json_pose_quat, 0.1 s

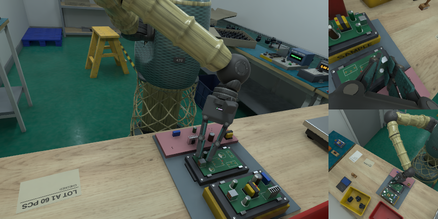R 783 -42 62, 50 -31 -81, -53 -85 0, 17. Camera 1141 -246 441, -81 17 -56, 14 98 11
{"arm": {"position": [0.783, -0.042, 0.062], "rotation": [0.084, 0.914, -0.263, 0.297], "gripper": 0.017}}

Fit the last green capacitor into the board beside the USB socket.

{"arm": {"position": [0.782, -0.042, 0.068]}}
